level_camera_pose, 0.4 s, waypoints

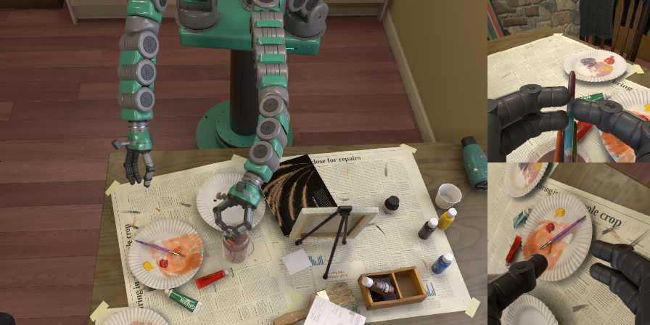R -265 1190 742, 3 72 -69, -70 51 49, 39, tips 0 -29 146, 12 27 147, -12 27 146. L -10 1176 572, -45 28 -85, -85 14 50, 1, tips 0 11 130, 12 -7 130, -12 -7 130. Camera 1365, 3 83 56, 100 -3 0
R434798435503572431430551549039t500500500i500500500m500500500 L497794393455528415415514550001t500500500i500500500m500500500

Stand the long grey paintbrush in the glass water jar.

R434798435503572431430551550039 L497795393455528415415514550000t500496497i500504498m500503499
